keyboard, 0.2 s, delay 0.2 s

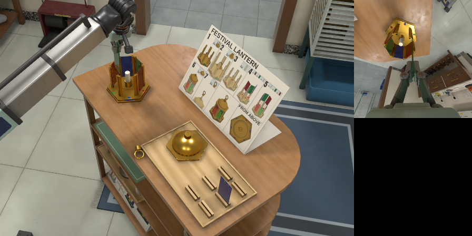R -196 945 1167, -19 95 26, -88 -5 -47, 2. Camera 2028, 2 75 66, 100 -2 0

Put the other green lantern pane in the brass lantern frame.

> f6 x2
